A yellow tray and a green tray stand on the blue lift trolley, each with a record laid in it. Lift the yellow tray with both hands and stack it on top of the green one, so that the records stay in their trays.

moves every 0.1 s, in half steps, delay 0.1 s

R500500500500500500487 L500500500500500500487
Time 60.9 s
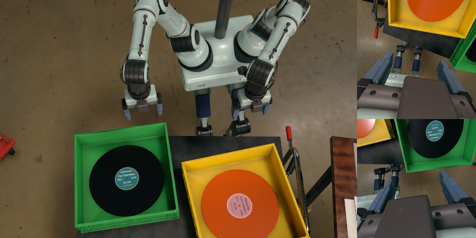C560 R467774411500600500402500481094e475719486 L555780414500600500402500481094e589725480

R504506493498500500500 L507506494498500500500
R514516482496500499476 L515516484496500499488
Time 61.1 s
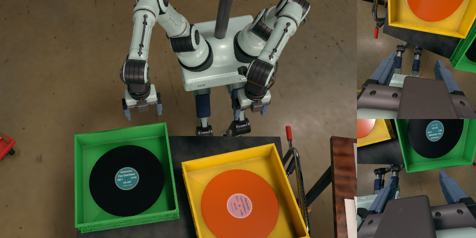C560 R467774411500600500402500481081e475719486 L555780413500600500402500481081e589725480

R530536464491500498500 L533534467491500498500
R546558444485500497488 L551552448485500497487
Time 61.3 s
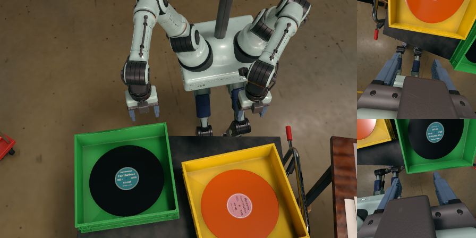C560 R468776409500600498402500481068e475719485 L557782412500600498402500481069e590726480

R559576428481498496500 L564566435481498496500
R565584418478498495487 L571574429478498495488
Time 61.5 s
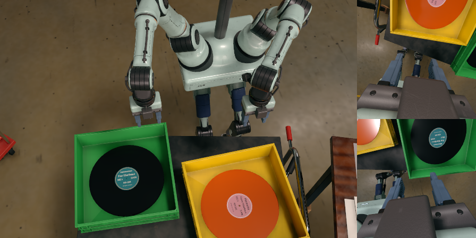C560 R473782404501600493402500481056e476720482 L562787407501600493402500481056e591726479

R565586418476498494500 L573576427476498494500
R565588418474500494500 L573580427476500494500
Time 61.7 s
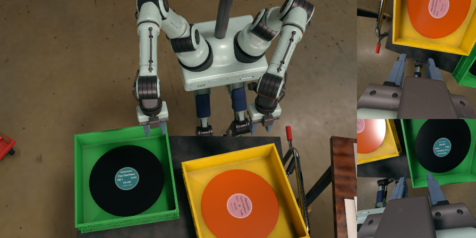C560 R478789397503599487402500481043e476721479 L568793401503599487402500480044e593728478

R565588418474500494500 L571580427474500494500
R565590418474500494500 L571582429474500496500
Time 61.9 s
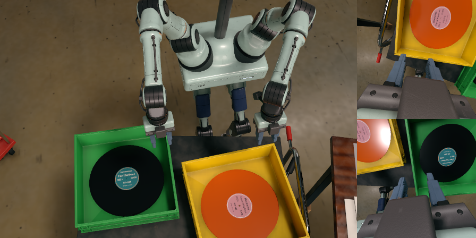C560 R483796390504598480402500481043e476723475 L574800394505598480402501480044e595729476

R563590419472498494500 L569582430472500494500
R561594421472498494500 L569584430472500494500
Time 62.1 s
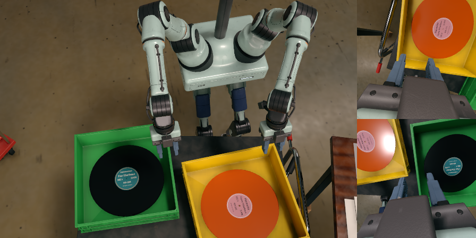C560 R487802385505597475402500480043e477724473 L578805390506597474402500480044e595730475

R560594424470498495500 L565584431472500494500
R558596426469498493500 L564586433470498495500
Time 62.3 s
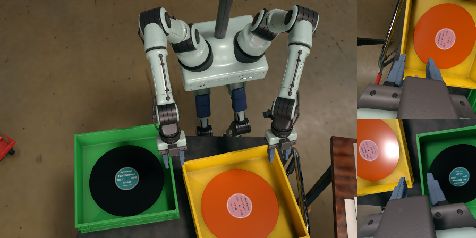C560 R493811377507594465402500480043e478728466 L585814383507593465402500480044e597733472

R556598427468498493500 L563586435469498493500
R555598429468498493500 L559588438468498493500
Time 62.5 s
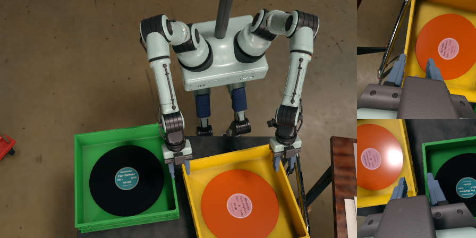C560 R497817373509591460402500479043e479730463 L589819379509591459402500480044e597735470

R547588439472500494500 L551578447472500494500
R536570454476500495500 L540564460476500495500
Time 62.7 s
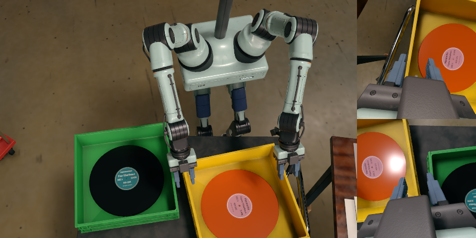C560 R502827366511586450402500479043e482735456 L595828373511586450402500479044e596739466

R522544470483500496500 L525540475485500497500
L511520487491500498500
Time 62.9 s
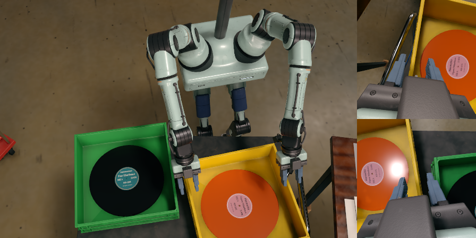C560 R505832362512583445402500479043e485737452 L598832370512583445402500479044e595742464

R501508496
hold
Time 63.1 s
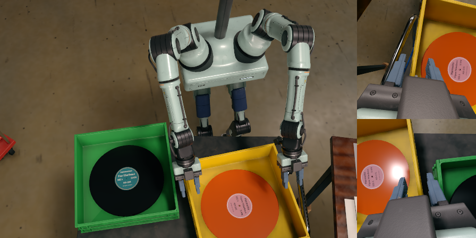C560 R505833362512582444402500479043e485738452 L598833369512582444402500479044e595742463

L500500500
R500500500
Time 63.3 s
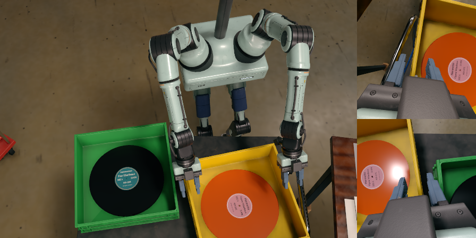C560 R505833362512582444402500479043e485738452 L598833369512582444402500479044e594742463

R500506498 L500506500
R502528493 L502526493
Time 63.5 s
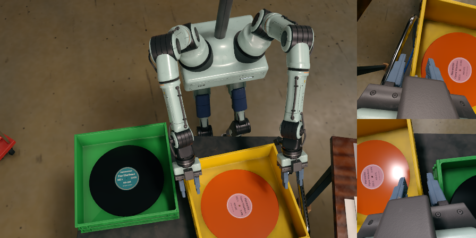C560 R505833362512582444402500479043e485738452 L598833369512582444402500479044e594742463

R503550487 L503550487
R504562483 L504562483
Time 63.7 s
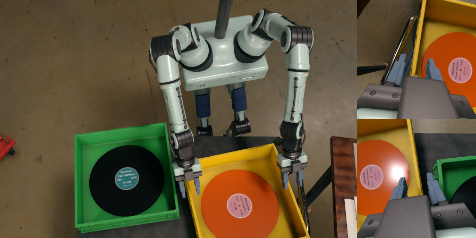C560 R505836361512582444402500479043e486740450 L598836368512582444402500479044e594744462

R504558483 L504558485
R502540489 L503538489
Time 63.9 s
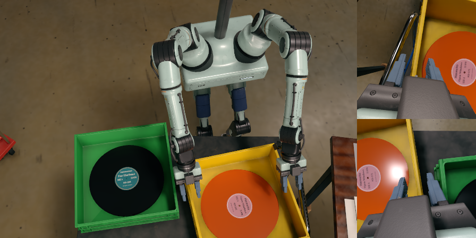C560 R506840360512582444402500479043e487742448 L599840367512582444402500479044e593746460

L503520495
R500506498
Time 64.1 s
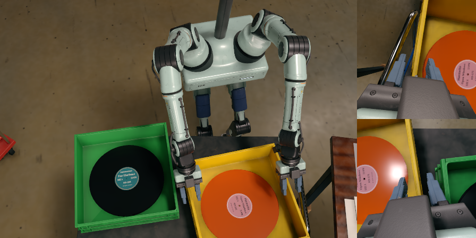C560 R506844359512582444402500479043e488745446 L599844366512582444402500479044e593749458

L500502500
hold
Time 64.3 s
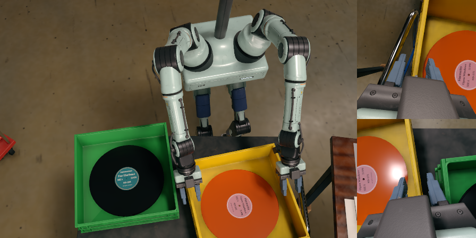C560 R506844359512582444402500479043e488745445 L599844366512582444402500479044e593750458

R500500500500500500460 L500500500500500500460
R500500500500500500460 L500500500500500500460
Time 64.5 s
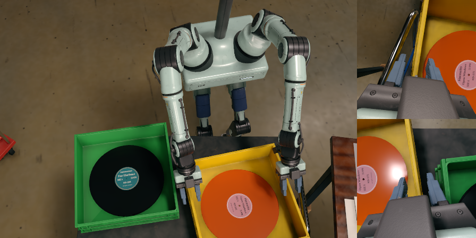C560 R506844359512582444402500479043e488745445 L599844366512582444402500479044e593750458

R500500500500500500468 L500500500500500500461
hold
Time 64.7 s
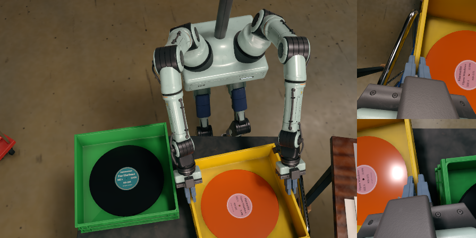C560 R506844359512582444402500479010e488745445 L599844366512582444402500479009e593750458

hold
hold
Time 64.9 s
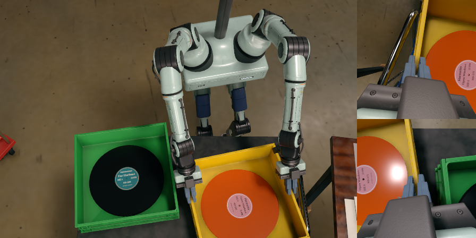C560 R506844359512582444402500479010e488745445 L599844366512582444402500479010e593750458

hold
hold
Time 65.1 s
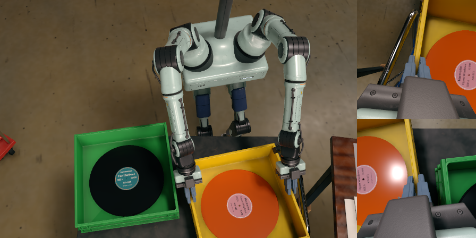C560 R506844359512582444402500479010e488745445 L599844366512582444402500479010e593750458

R500486500 L500488500
R500470500 L500470500
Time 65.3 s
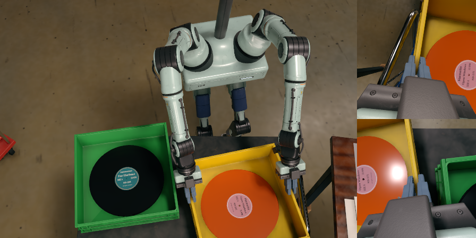C560 R506844359512582444402500479010e488745445 L599844366512582444402500479010e593750458

R498436500 L498436500498500500500
R496402499 L496402499
